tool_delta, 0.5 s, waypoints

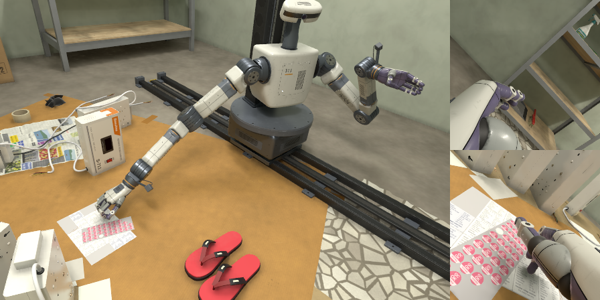R -398 944 897, -20 96 -19, -71 -27 -65, 0, tips 65 95 80, 23 80 105, 4 72 125, -13 78 106, -32 68 91. L 722 373 1108, -17 7 -98, -98 4 17, 96, tips 15 12 123, 21 -106 124, 4 -106 125, -13 -107 122, -28 -104 102. Base. Camera 962, 4 55 84, 100 -7 0

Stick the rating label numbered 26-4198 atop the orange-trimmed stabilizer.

R498511513500500500500t499501500i500500500m500499500r500500500l500500500 L500500500 B500500500
